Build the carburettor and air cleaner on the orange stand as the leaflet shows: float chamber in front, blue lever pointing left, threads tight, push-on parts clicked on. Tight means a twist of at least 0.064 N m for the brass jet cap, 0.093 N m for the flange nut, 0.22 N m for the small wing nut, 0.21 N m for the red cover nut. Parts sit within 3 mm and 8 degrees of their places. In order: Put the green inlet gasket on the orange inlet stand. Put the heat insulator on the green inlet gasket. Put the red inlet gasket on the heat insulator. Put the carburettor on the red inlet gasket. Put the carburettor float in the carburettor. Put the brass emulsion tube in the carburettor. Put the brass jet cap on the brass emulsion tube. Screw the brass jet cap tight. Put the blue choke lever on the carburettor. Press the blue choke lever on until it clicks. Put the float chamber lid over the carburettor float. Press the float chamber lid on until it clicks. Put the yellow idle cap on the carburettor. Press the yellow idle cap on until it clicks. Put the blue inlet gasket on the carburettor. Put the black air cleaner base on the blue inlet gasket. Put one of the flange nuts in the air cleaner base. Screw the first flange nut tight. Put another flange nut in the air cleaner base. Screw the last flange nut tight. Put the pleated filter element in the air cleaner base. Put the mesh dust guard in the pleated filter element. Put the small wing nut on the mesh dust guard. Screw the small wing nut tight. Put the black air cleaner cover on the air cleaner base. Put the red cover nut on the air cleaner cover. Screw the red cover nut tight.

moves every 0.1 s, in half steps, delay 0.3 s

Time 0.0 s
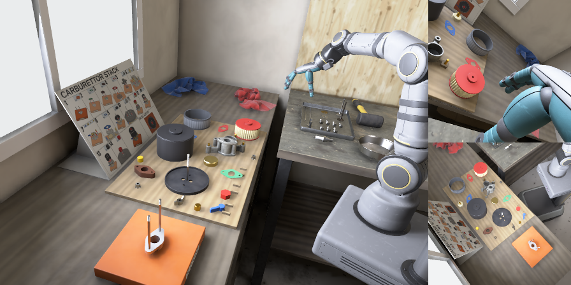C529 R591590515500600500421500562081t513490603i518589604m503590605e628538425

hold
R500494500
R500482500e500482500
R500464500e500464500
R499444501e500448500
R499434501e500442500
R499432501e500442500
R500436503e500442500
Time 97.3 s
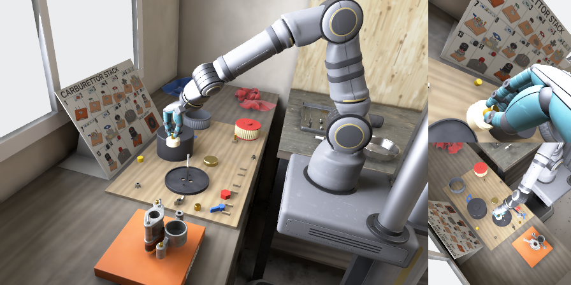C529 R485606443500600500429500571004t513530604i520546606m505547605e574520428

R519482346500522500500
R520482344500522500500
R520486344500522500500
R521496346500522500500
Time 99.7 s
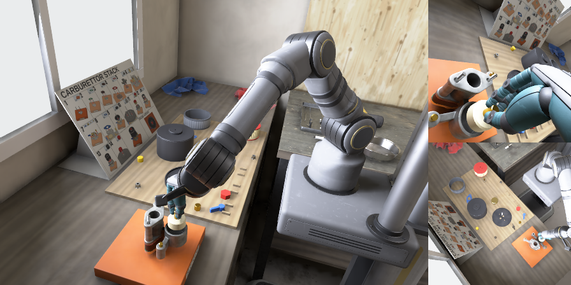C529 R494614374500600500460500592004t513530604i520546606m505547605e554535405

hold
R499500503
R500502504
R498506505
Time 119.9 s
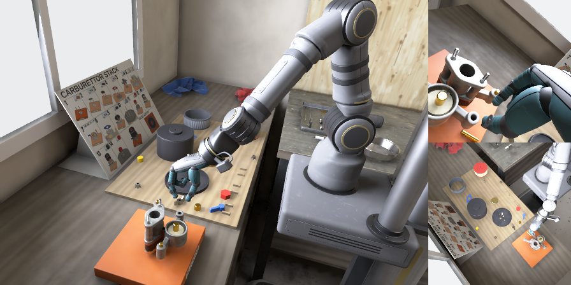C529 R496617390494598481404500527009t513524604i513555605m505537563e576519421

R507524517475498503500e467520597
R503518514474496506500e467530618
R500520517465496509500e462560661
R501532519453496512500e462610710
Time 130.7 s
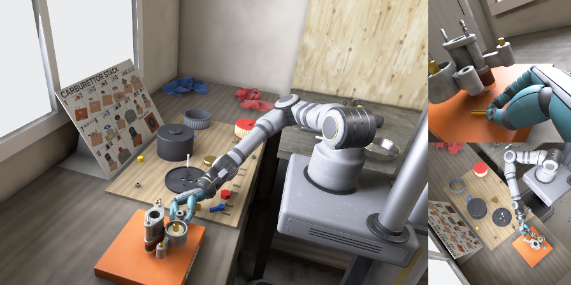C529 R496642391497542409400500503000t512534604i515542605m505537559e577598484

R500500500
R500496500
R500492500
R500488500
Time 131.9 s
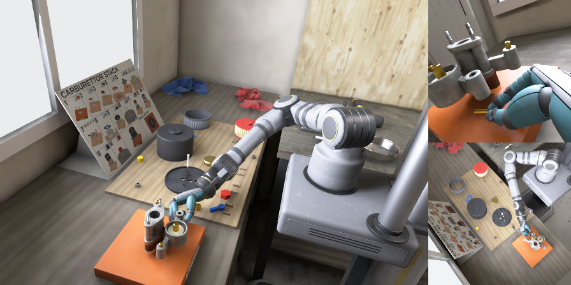C529 R496641389497542409400500503000t511534604i514542605m505537558e576598484

hold
Rt501503499i500498499
Rt501503499i500499499
Rt501503499i500500499m500500501
Rt501503499i500501500
R500500500m500500502
R500502500
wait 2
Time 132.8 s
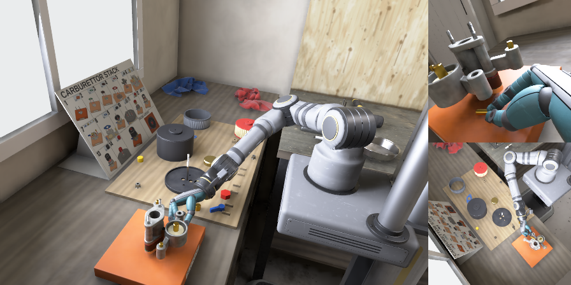C529 R496641389498542409400500503000t511532604i515540605m505537559e576598484

hold
hold
Rt501503499
hold
hold
hold
Rm500500499
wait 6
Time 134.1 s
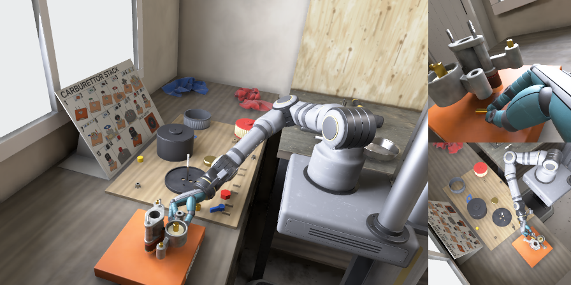C529 R496641389498542409400500503000t511532604i515540605m505537560e576598483

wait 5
Rt501502499
hold
Rt501503499
Rt501504499i501501500
R498494501i501500500m500500499
R498490501m500500498
R500486500t501503499i500501500m500500499
R500486500t501500500i500505501m500500502
Rt500497500i499509501m500500504
Ri499509501
Rt501498500i499507501m500500502
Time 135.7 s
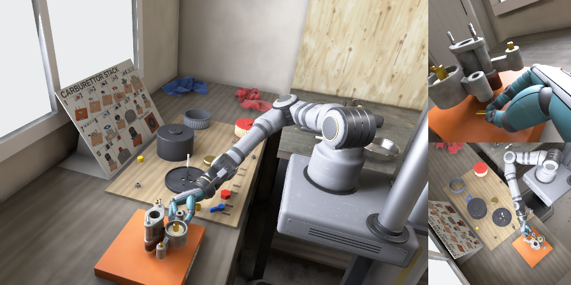C529 R495640389498542409400500503000t511532604i516540605m505537558e575597484

Rt501500500i499505500
Ri499503499
hold
Rt500501500i499502499
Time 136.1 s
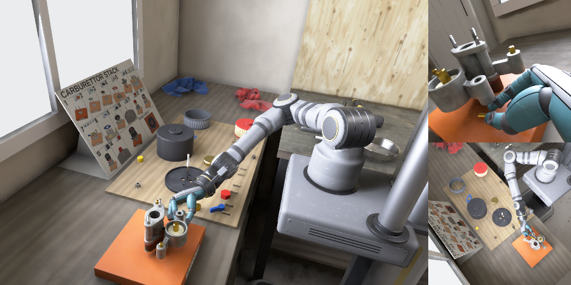C529 R495639389498542409400500503000t512530604i515545606m505537562e576597484

R497500499498504501500
R496502495496506501500
R493504492492510501500
R492506490490512502500t501501500i500499500
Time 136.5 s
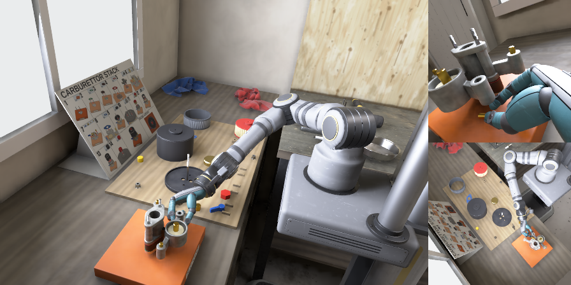C529 R495639389498542409400500503000t512530604i514547605m505537562e576597484

R491506493492510501500
hold
R497504499
R498506501
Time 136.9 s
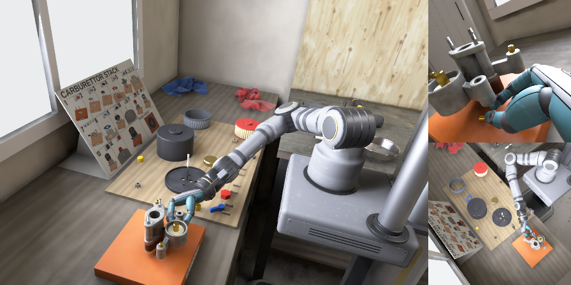C529 R494640387493539408400500508000t512531604i514547605m505537562e578603483

R500508500
R500510500
R500508500
hold
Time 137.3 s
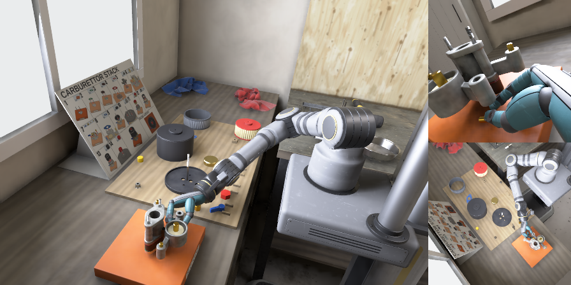C529 R494640387491538408400500509000t513532604i514547605m505537562e580608481

hold
hold
hold
R500500500
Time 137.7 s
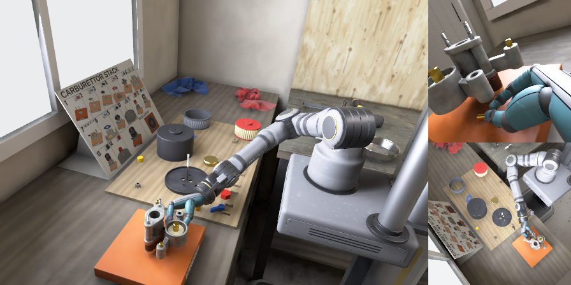C529 R494642387491538408400500509000t513532604i514547605m505537562e580608481

hold
R500502500
hold
hold
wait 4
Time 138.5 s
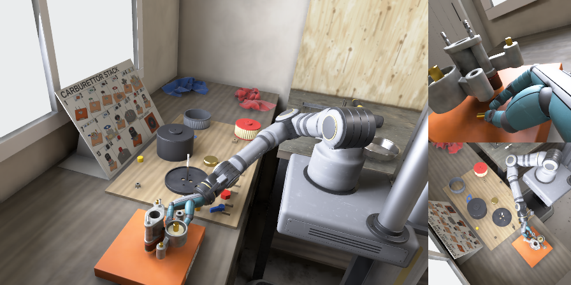C529 R494642387491538408400500509000t513532604i514547605m505537562e580609481

R501502502
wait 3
R498500501t500502499i500497499
Rt500507498i501492497m500500498
Rt499500500i500499500m500499500
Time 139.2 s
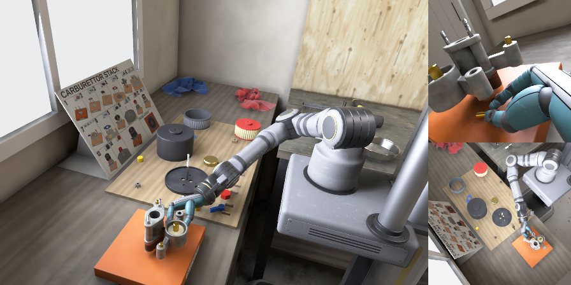C529 R494642387491538408400500509000t513532604i514547605m505537562e580609481

Rt500504499i500496499m500500499
Rt501508497i501492497m500500497
R500502504t500498501i499503501m500500501
R501502508
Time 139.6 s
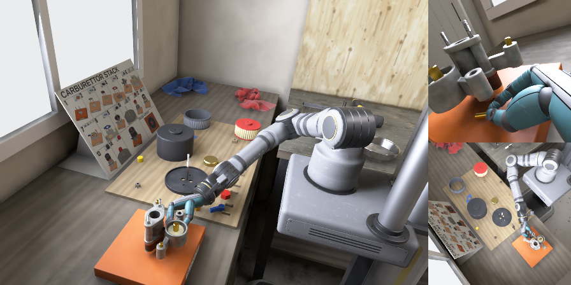C529 R494642387491537408400499509000t513533603i514544605m505537562e580609481

R498500501500500500500i499504501
hold
hold
R499498498
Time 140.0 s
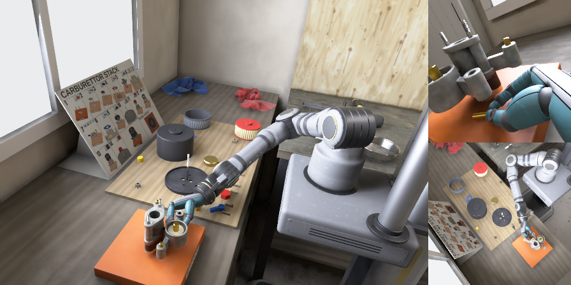C529 R494642387491538408400499509000t512532604i514546605m505537562e580608481

hold
R500498500
R500494500
R500490500t500497500i499504500
R500488500t500494500i499507500
R500488500i499506500
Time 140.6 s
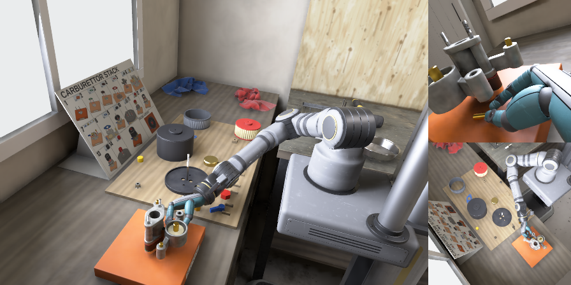C529 R494642387491537408400499509000t512532604i514547605m505537563e580609481

R504492500497498499500
R508496499496498500500
R512500497494496500500
R514500497494496500500
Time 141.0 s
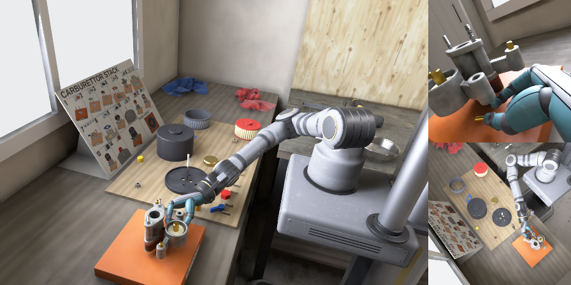C529 R494641387491537408400499509004t512527604i513552605m505537563e580608481

R516500496494494500500
R514500497493496498500
R510500498496496500500
hold
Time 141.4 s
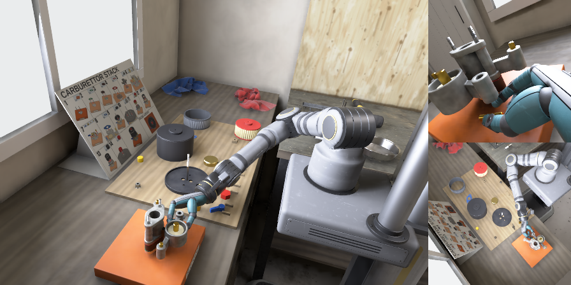C529 R495640386493535407400500508006t512526604i513553605m505537563e580608481

hold
hold
hold
R500502500
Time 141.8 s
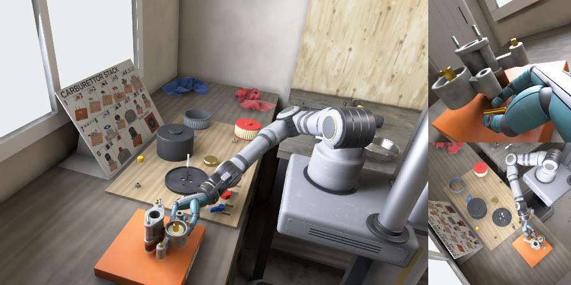C529 R497640386495532406400500506006t512526604i513553605m505537563e580607482

R500504500
R500508500
R501508502
hold
hold
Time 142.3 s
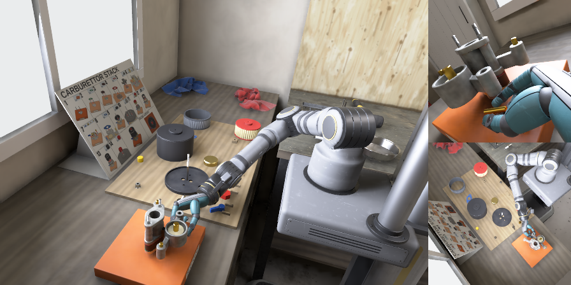C529 R497640386495532406400500505006t512526604i513553605m505537563e580607482

hold
hold
R500500500
hold
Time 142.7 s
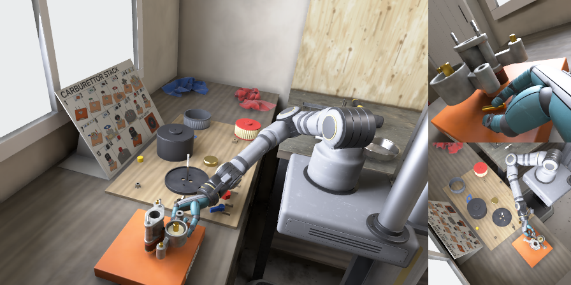C529 R497641386495532406400500505006t512526604i513553605m506537563e580607482

hold
R500502500
hold
hold
hold
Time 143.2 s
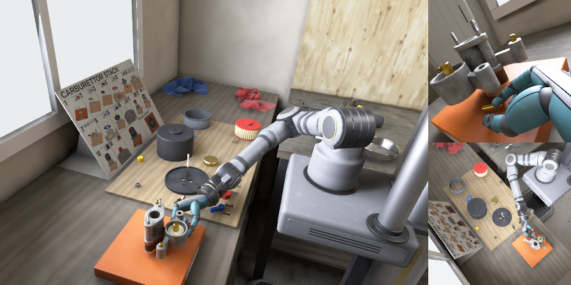C529 R498642386495532406400500505006t512526604i513553605m506537563e580607482

hold
hold
hold
hold
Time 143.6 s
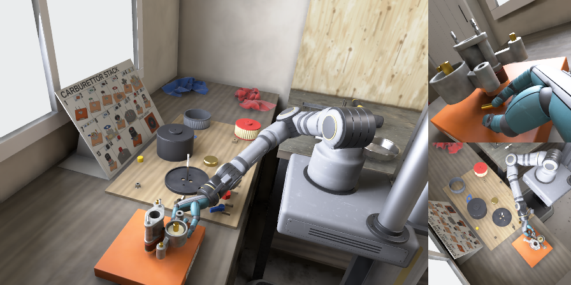C529 R498642386495532406400500505006t512526604i513553605m506537563e581607482

hold
hold
hold
hold
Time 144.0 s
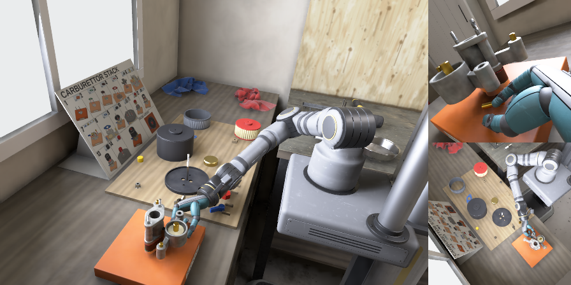C529 R498642386495532406400500505006t512526604i513553605m505537563e581607482

hold
hold
R501496502
R505490507
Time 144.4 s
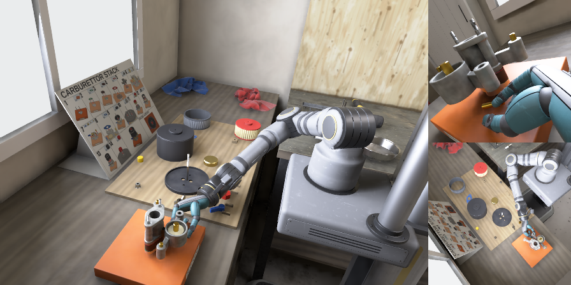C529 R498642386495532406400500505006t512526604i513553605m505537563e581607482

R511484522504498499500
R516480535508496499500
R513484534508494499500
R508490520506496500500
hold
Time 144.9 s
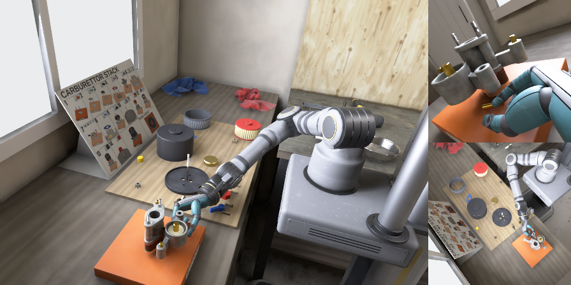C529 R498641386495533406400500505006t512526604i513553605m505537563e581606482

R501498502
hold
hold
hold
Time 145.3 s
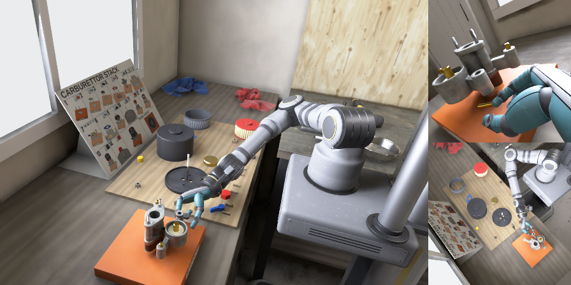C529 R500639391497536407400500503006t512526604i513553605m505537563e581598485

R501498502t500498500i500502500e501496502
R507494517513498499500t500492500i500508500e499462509
R517488532525494499500t500487500i500513500e501420514
R522486534537494496500t500486500i500514500e430282486
R522486528541496495500e412250457
R515488518547500494500e398228420
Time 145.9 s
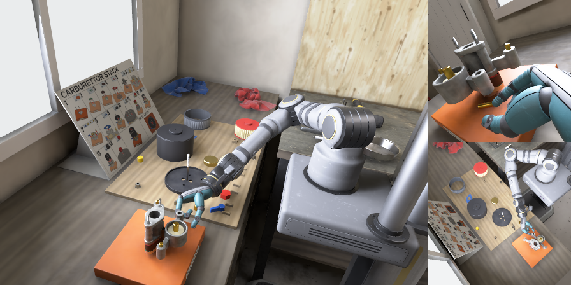C529 R500639391498537407400500503010t512524604i513555605m505537563e581597485

R506486521562508495500e398208366
R505488524579512493500
R509488518584510491500
R516486507577506489500
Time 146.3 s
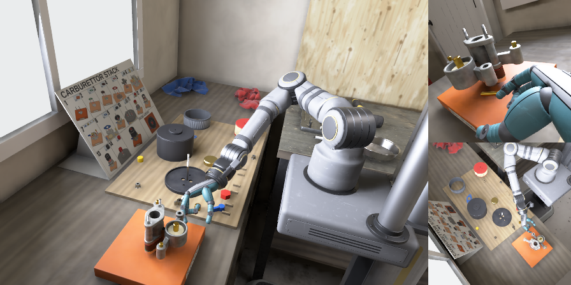C529 R506637393506549413400503495030t512511604i513569605m505537563e575574485

R513484501567504489500
R511482496555504491500
R505480491542512498500
R500476485533522507500
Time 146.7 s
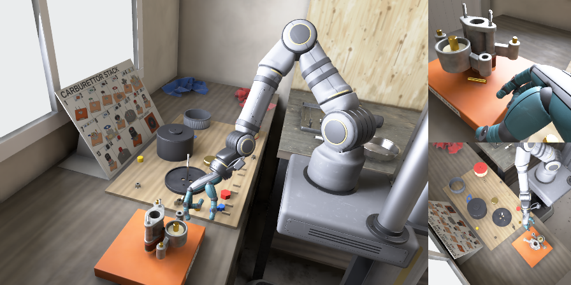C529 R507637396506576436400508501031t512510604i513569605m505537563e564535457

R495472476526532516500
R493470471523542521500
R492470469520548524500
R494476468520558522500
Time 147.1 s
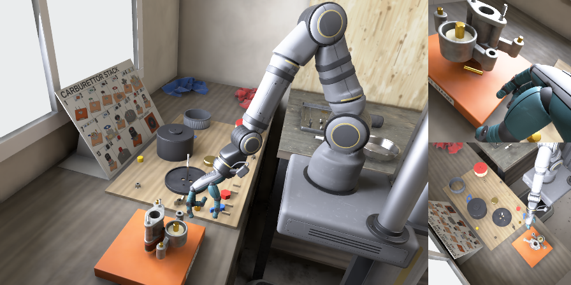C529 R509636396506592462401510509031t512510604i513569605m505537563e568523431

R497482471517562517500
R499492477511562511500e496510441
R503500481502560506500
R506506487490558508500
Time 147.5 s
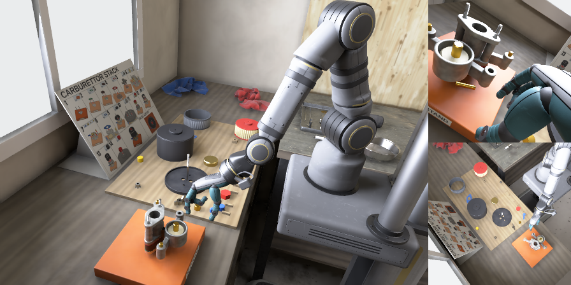C529 R507631392487595473405496532031t512510604i513569605m505537563e574520416

R505510491481558512500
R506512493473560519500
R507516495470558527500
R509518496468558534500
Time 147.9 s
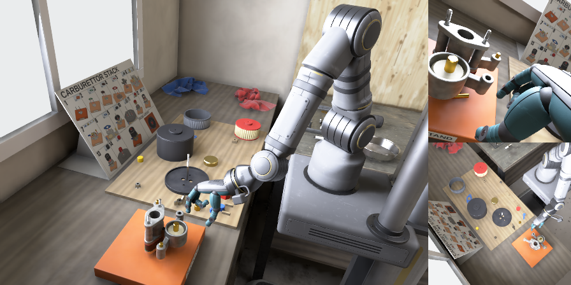C529 R506630388475595482421490561031t512510604i513569605m505537563e573522408

R510520494468556538500
R510522494468552545500
R510526492471548548500
R510528492474544549500
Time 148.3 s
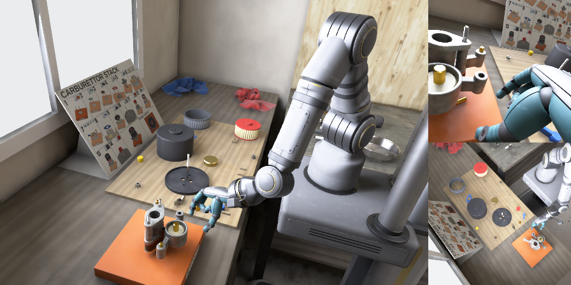C529 R507632387457588480445493583031t512510604i513569605m505537563e570525402

R507528491478538549500
R505528490481530546500
R496528489486522542500
R478528487490512536500
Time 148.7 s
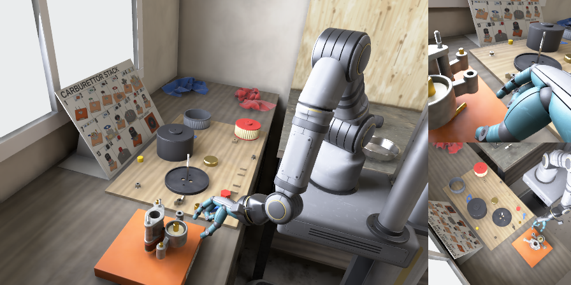C529 R508635386433572482471497596031t512510604i513569605m505537563e565532394

R466526490493506531500
R470518495
hold
hold
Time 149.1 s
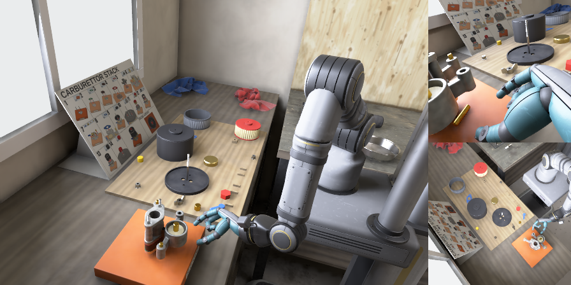C529 R507639384416552487485500599031t512510604i513569605m505537563e561542384

hold
hold
hold
hold
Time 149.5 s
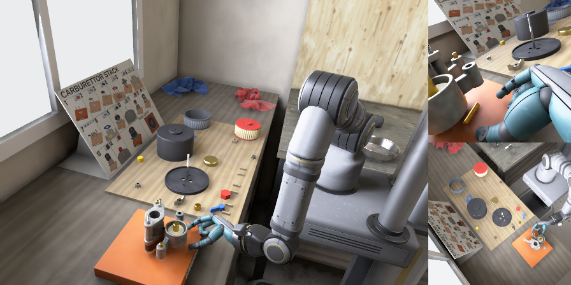C529 R503641383411545487486500599031t512510604i513569605m505537563e560547381

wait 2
R486502501501500502500
R474506499500498504500
R463508497500496504500
R461508498500496504500
R467508498499496503500
R473506498
R480504499
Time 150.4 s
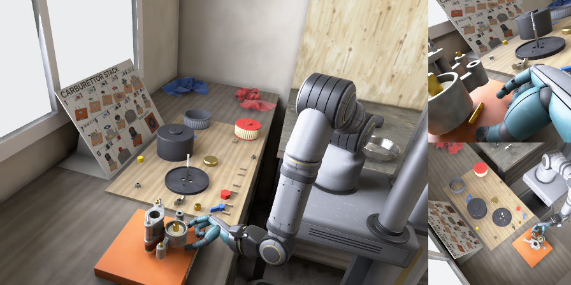C529 R500642383411543486485500599031t512510604i513569605m505537563e559549381

R483502500
R487502501
R489502500
hold
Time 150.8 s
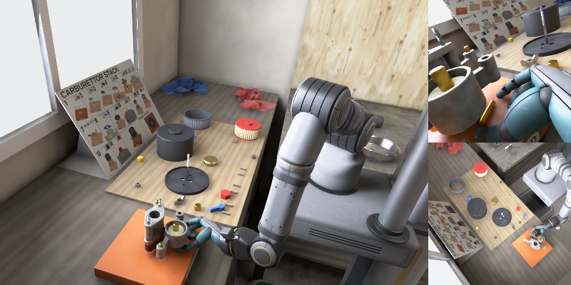C529 R495643382411542485483500599031t512510604i513569605m505537563e557551381

hold
hold
hold
hold
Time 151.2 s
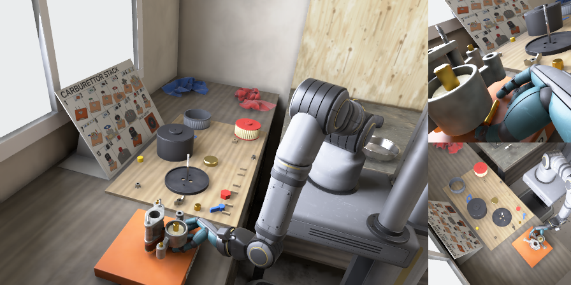C529 R494643382411542485483500599031t513510604i513569605m505537563e556551381

R498500501t499503500i499497500
Rt500506500i500495500
hold
R499500503i500495500
Rt499504500i500495500
Rt499504500i500495500
Ri499495500
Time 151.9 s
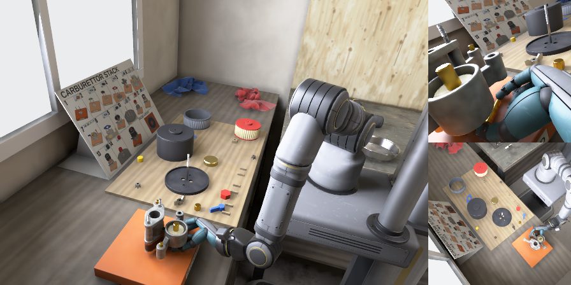C529 R493643382411542485483500599026t513514604i513567606m505537563e556552381

Rt499504500i499494500
Rt499505500
Ri500493500
Rt500506499i500492499
hold
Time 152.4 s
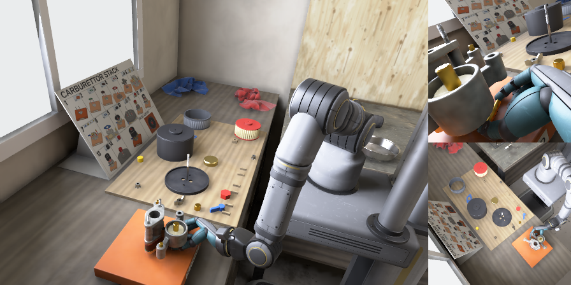C529 R493643382411542485483500599021t513517605i513564606m505536562e556551381

Ri500491499
hold
hold
hold
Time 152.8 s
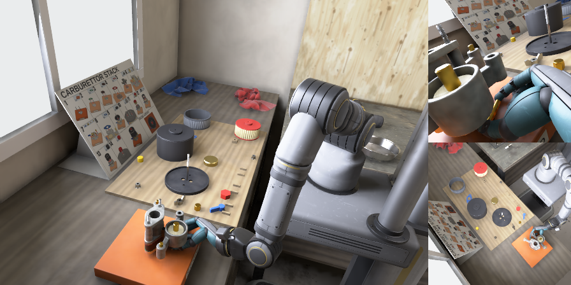C529 R494643382411542485483500599020t513517605i513563606m505536562e556551381

hold
Rt500501500
hold
Rt499501500
hold
Rt499505499i500493499m500501500
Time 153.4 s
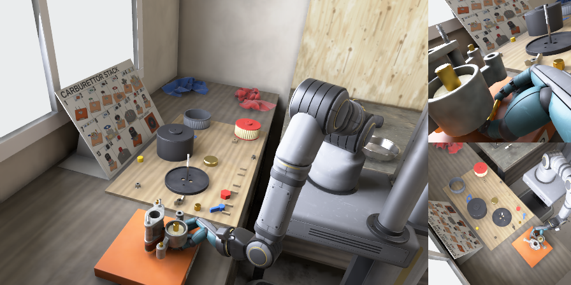C529 R494643382411542485483500599020t513517605i513563606m506536562e556552381

Rt499506499i500492498m500501499
Rm500500498
Rt500506499m500500498
Rm500500497
hold
